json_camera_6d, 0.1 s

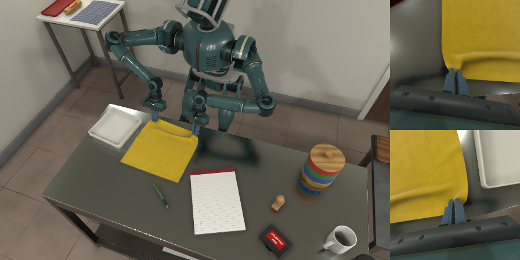R -217 -58 1509, -9 82 57, -90 -31 30, 4. L 1 13 1438, -12 80 59, -82 -42 39, 5. Base. Camera 1162, -5 -63 -78
{"right": {"position": [-0.217, -0.058, 1.509], "rotation": [-0.427, 0.486, -0.762, -0.900, -0.312, 0.305], "gripper": 0.004}, "left": {"position": [0.001, 0.013, 1.438], "rotation": [-0.563, 0.436, -0.702, -0.817, -0.420, 0.395], "gripper": 0.005}, "base": [0.000, 0.000, 0.000]}

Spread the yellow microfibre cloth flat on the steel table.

{"right": {"position": [-0.207, -0.067, 1.531], "rotation": [-0.430, 0.522, -0.736, -0.900, -0.313, 0.303], "gripper": 0.006}, "left": {"position": [0.012, 0.004, 1.461], "rotation": [-0.567, 0.463, -0.681, -0.817, -0.420, 0.395], "gripper": 0.007}, "base": [0.000, 0.000, 0.000]}
